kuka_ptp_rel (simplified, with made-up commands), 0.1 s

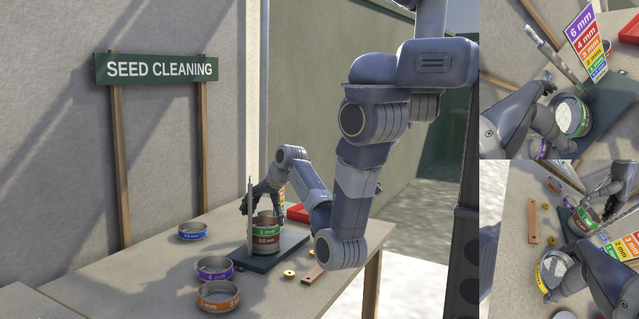R joints 75 81 -147 116 16 -12 37, 296 -185 42, 1 1 -100, 58 81 2, 96, tips 14 -7 124, 21 105 124, 4 103 126, -13 99 122, -27 95 107. L joints -26 16 -10 101 -10 -82 19, 451 -18 123, 0 0 -100, -96 27 0, 96, tips 15 19 119, 21 -112 121, 4 -112 121, -13 -113 118, -28 -108 100. Torso joints 612. Base. Camera -150 999 561, 55 -81 -21, -83 -56 0

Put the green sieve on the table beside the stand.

R: PTP_REL {A1 0.75, A2 -1.41, A3 -0.06, A4 -1.03, A5 1.82, A6 0.17, A7 -3.13}
R: GRIP(81.6)
R: SET_thumb({thumb_x 0.1, thumb_y -3.1, thumb_z 0.3})
R: SET_index({index_x 0.5, index_y 2.2, index_z -0.5})
R: SET_middle({middle_x -0.1, middle_y 1.6, middle_z 0.1})
L: PTP_REL {A1 0.05, A2 -0.70, A3 -0.01, A4 -0.70, A5 -0.13, A6 1.37, A7 0.20}
L: SET_thumb({thumb_x 0.0, thumb_y -1.5, thumb_z 1.0})
L: SET_index({index_x 0.0, index_y 1.0, index_z 1.0})
L: SET_middle({middle_x 0.0, middle_y 1.5, middle_z 1.0})
L: SET_ring({ring_x 0.0, ring_y 1.5, ring_z 0.5})
L: SET_little({little_x 0.0, little_y 2.0, little_z 1.5})
